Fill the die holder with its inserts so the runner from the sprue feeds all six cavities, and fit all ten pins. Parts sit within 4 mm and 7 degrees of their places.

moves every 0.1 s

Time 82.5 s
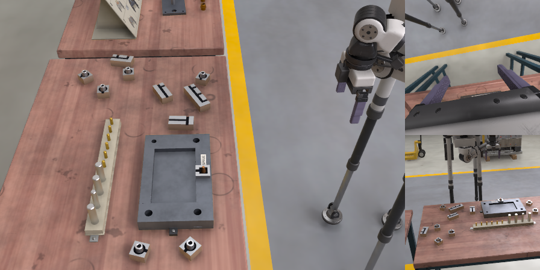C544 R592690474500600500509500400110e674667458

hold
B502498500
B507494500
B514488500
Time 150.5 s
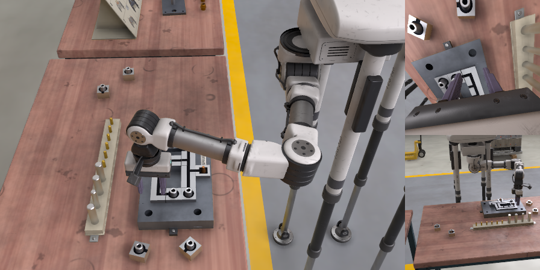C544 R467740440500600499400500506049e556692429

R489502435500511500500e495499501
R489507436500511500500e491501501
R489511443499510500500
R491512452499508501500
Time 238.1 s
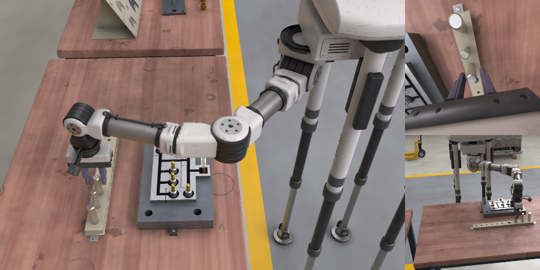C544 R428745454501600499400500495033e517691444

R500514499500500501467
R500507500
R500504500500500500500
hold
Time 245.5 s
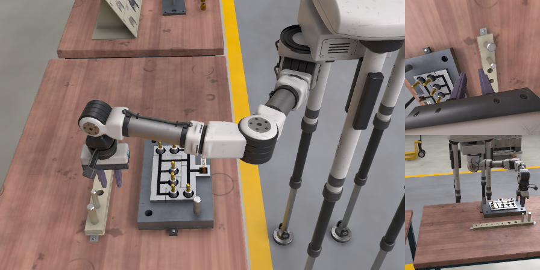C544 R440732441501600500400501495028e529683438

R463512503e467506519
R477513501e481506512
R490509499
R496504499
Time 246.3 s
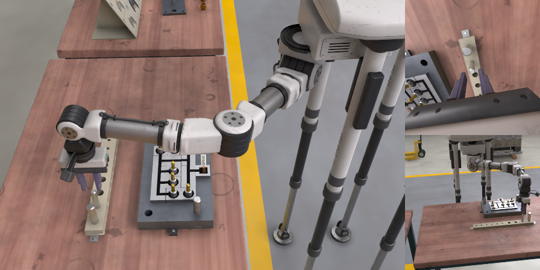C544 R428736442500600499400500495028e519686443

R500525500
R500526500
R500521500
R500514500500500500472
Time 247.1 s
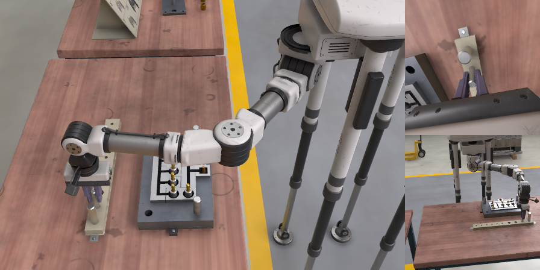C544 R428749442500600499400500495014e519692443

hold
hold
R500486500
R502473504
R512468521
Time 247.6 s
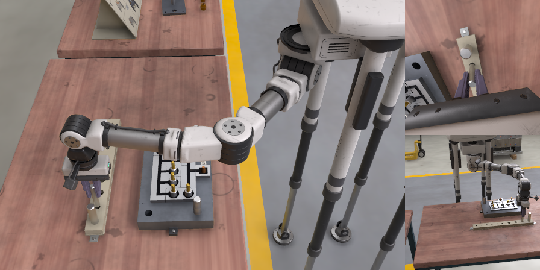C544 R429742443500600499400500495014e519690443

R524473541e519487489
R532482554e521490488
R535490560e518495490
R536495562e513497493
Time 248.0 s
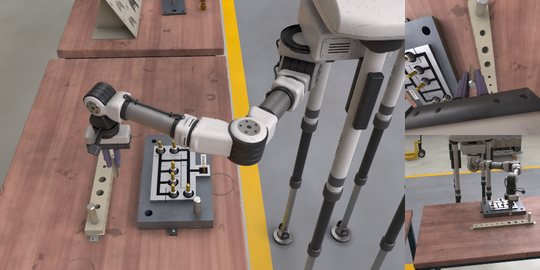C544 R441736465500600498400499495014e527686439

R536495562e508497496
R536496561e504499498
R534497560e498499501
R531501555e494500503
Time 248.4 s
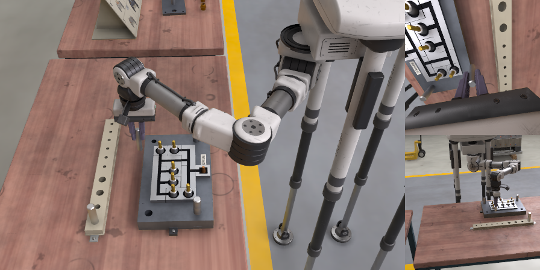C544 R455734490499600499400499495014e529685438

R527505547e492502504
R519510533e494503503
R510512519
R504509508
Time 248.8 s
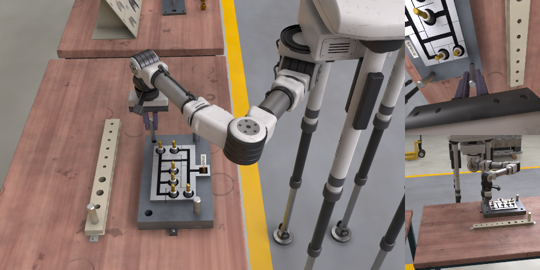C544 R461738502500600499400500495014e526686439

R501503503
hold
hold
R500502500
R500505500
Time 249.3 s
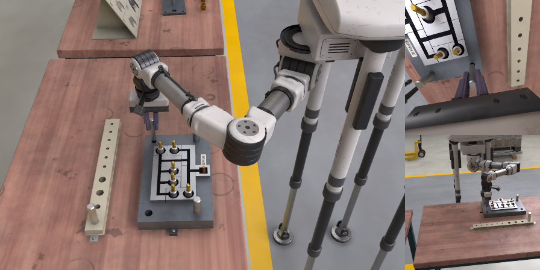C544 R462739503500600500400500495014e526687439

R500507500
R500507500
R500509500
R500511500
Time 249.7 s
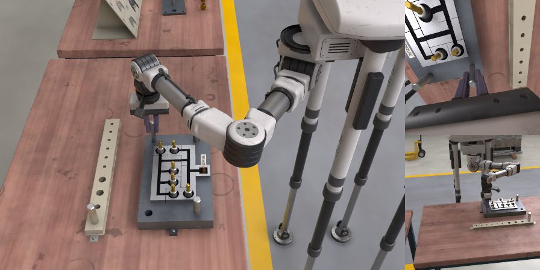C544 R462741503500600499400500495014e526689439

R500516500
R500519500
R500523500
R500527500
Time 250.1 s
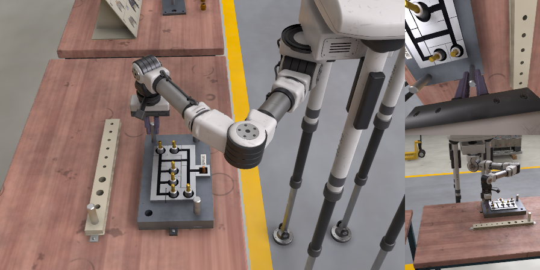C544 R462743503499600499400499495014e526690439

R500528500
R500527500
R500523500
hold
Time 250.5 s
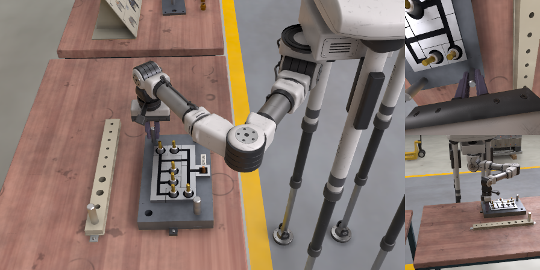C544 R462748503499600499400499495014e526693439

hold
R500518500
R499519500
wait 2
R500509500
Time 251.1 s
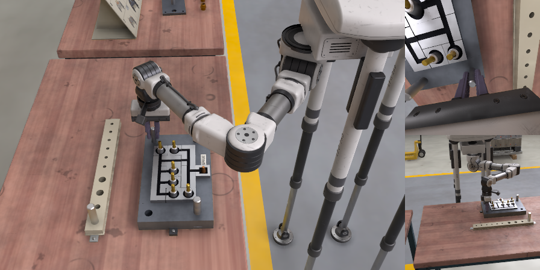C544 R462748503499600499400499495014e526693439

R500501500
R500499500
hold
hold
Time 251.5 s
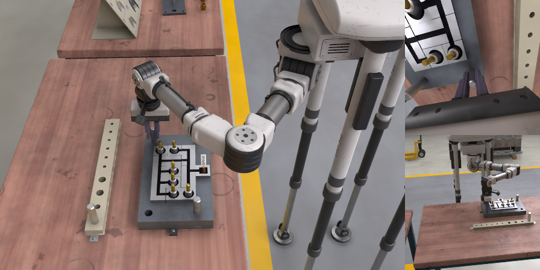C544 R462748503500600499400500495014e526693439

R500500500500500500510
R500500500500500500508
hold
hold
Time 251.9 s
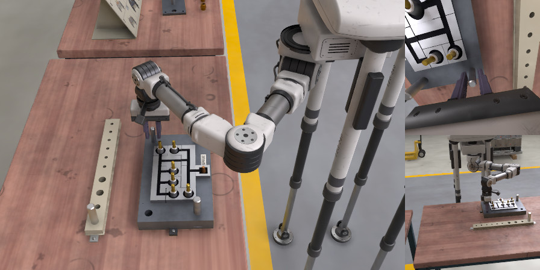C544 R462747503500600499400500495024e526693439

hold
hold
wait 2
R500479500
R499459497e500479501
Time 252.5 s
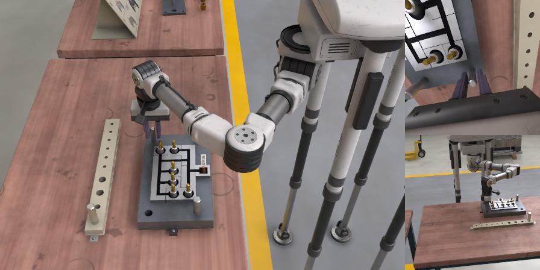C544 R462745502500600499400500495022e526692439

R491456480e506477498
R482469461500500500511e511486495
R475484446e511494495
R472495440e510499495
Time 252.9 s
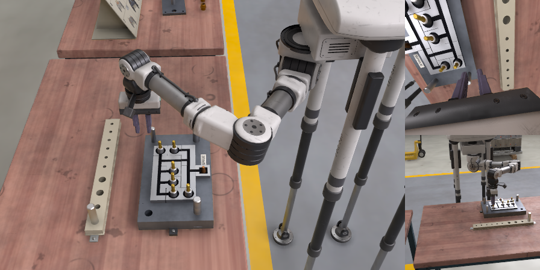C544 R455731489500600499400500495023e529685437

R472500439e506501497
R472501438e502499499
R471501438
R471501438
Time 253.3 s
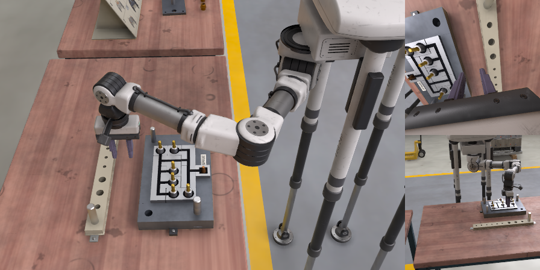C544 R444731463500600500400500495033e530685437

R471502439e486500507
R472503441e481497510
R474506447e479498512
R478509455
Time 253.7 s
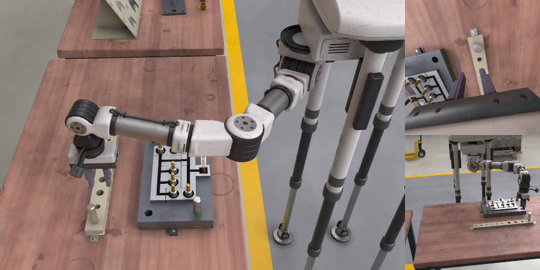C544 R434732439501600499400501495033e523685441

R484511469
R490511481
R495508491
hold
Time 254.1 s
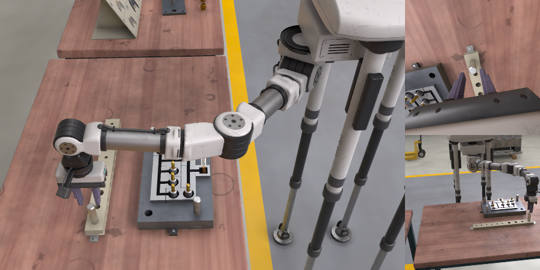C544 R429736429500600499400500495033e518687444

hold
hold
R500509501
R499518501
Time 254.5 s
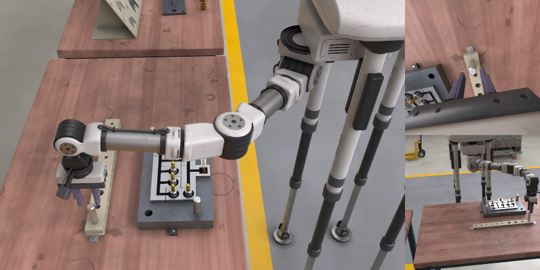C544 R429737429500600498400500495033e518687443

R499526500
R499526500
R501521500
R500514500500500500467e501505499
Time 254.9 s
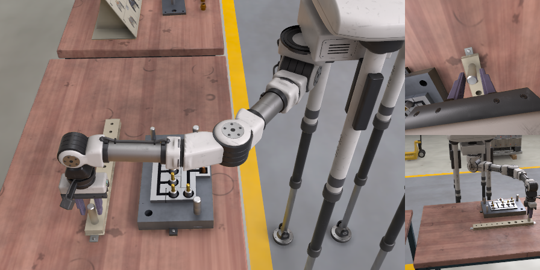C544 R429746430500600499400500495033e519693443

R500507500
R500503500
hold
R500500500
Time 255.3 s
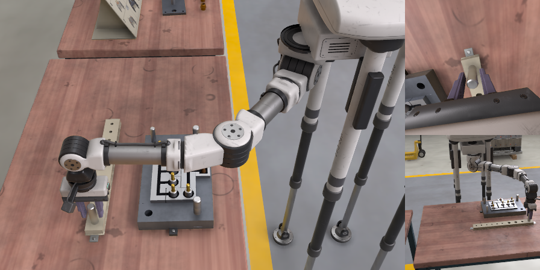C544 R429749429500600499400500495033e519693443

hold
hold
hold
hold
R500486500
